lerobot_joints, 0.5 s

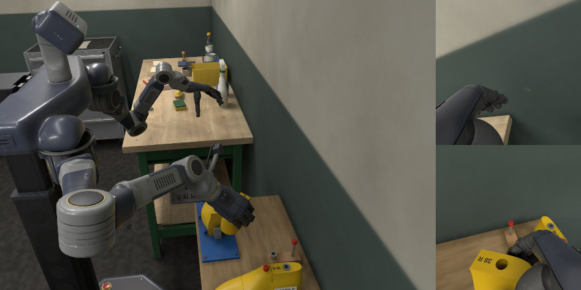R joints 66 99 -101 116 -121 51 -66, 498 -203 165, 18 51 -84, 80 -57 -17, 44, tips 16 16 124, 20 75 125, 4 76 125, -12 76 121, -27 71 109. L joints 70 48 -46 123 37 -94 38, 472 343 248, 33 -13 -93, -87 -43 -25, 96, tips 15 12 123, 21 -106 124, 4 -106 125, -13 -107 122, -28 -104 102. Torso joints 606. Base. Camera 365 -938 823, 9 86 -51, 99 -12 -2
{"right_j1.pos": 65.7, "right_j2.pos": 98.7, "right_j3.pos": -101.4, "right_j4.pos": 116.3, "right_j5.pos": -121.4, "right_j6.pos": 50.6, "right_j7.pos": -65.9, "right_grip.pos": 46, "right_thumb_x.pos": 15.5, "right_thumb_y.pos": 16.0, "right_thumb_z.pos": 124.2, "right_index_x.pos": 20.3, "right_index_y.pos": 74.5, "right_index_z.pos": 125.3, "right_middle_x.pos": 4.0, "right_middle_y.pos": 76.3, "right_middle_z.pos": 125.2, "right_ring_x.pos": -12.4, "right_ring_y.pos": 76.1, "right_ring_z.pos": 121.4, "right_little_x.pos": -27.5, "right_little_y.pos": 71.4, "right_little_z.pos": 109.3, "left_j1.pos": 69.7, "left_j2.pos": 48.1, "left_j3.pos": -46.1, "left_j4.pos": 122.7, "left_j5.pos": 36.7, "left_j6.pos": -93.6, "left_j7.pos": 37.6, "left_grip.pos": 100, "left_thumb_x.pos": 15.0, "left_thumb_y.pos": 12.0, "left_thumb_z.pos": 123.1, "left_index_x.pos": 21.1, "left_index_y.pos": -105.6, "left_index_z.pos": 124.2, "left_middle_x.pos": 4.0, "left_middle_y.pos": -106.2, "left_middle_z.pos": 125.3, "left_ring_x.pos": -12.5, "left_ring_y.pos": -106.9, "left_ring_z.pos": 121.5, "left_little_x.pos": -28.1, "left_little_y.pos": -104.4, "left_little_z.pos": 102.2, "t1.pos": 605.9, "forward.pos": 0.0, "left.pos": 0.0, "turn_left.pos": 0.0}

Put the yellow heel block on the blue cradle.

{"right_j1.pos": 79.6, "right_j2.pos": 99.0, "right_j3.pos": -107.9, "right_j4.pos": 115.4, "right_j5.pos": -100.2, "right_j6.pos": 24.7, "right_j7.pos": -108.7, "right_grip.pos": 31, "right_thumb_x.pos": 18.7, "right_thumb_y.pos": 56.3, "right_thumb_z.pos": 110.3, "right_index_x.pos": 20.7, "right_index_y.pos": 49.7, "right_index_z.pos": 118.3, "right_middle_x.pos": 4.6, "right_middle_y.pos": 63.6, "right_middle_z.pos": 121.9, "right_ring_x.pos": -12.6, "right_ring_y.pos": 71.0, "right_ring_z.pos": 120.6, "right_little_x.pos": -27.4, "right_little_y.pos": 71.2, "right_little_z.pos": 109.3, "left_j1.pos": 69.7, "left_j2.pos": 48.1, "left_j3.pos": -46.1, "left_j4.pos": 122.7, "left_j5.pos": 36.6, "left_j6.pos": -93.6, "left_j7.pos": 37.5, "left_grip.pos": 100, "left_thumb_x.pos": 15.0, "left_thumb_y.pos": 11.9, "left_thumb_z.pos": 123.1, "left_index_x.pos": 21.1, "left_index_y.pos": -105.6, "left_index_z.pos": 124.2, "left_middle_x.pos": 4.0, "left_middle_y.pos": -106.2, "left_middle_z.pos": 125.3, "left_ring_x.pos": -12.6, "left_ring_y.pos": -106.9, "left_ring_z.pos": 121.5, "left_little_x.pos": -28.2, "left_little_y.pos": -104.3, "left_little_z.pos": 102.2, "t1.pos": 606.0, "forward.pos": 0.1, "left.pos": 0.2, "turn_left.pos": 0.0}
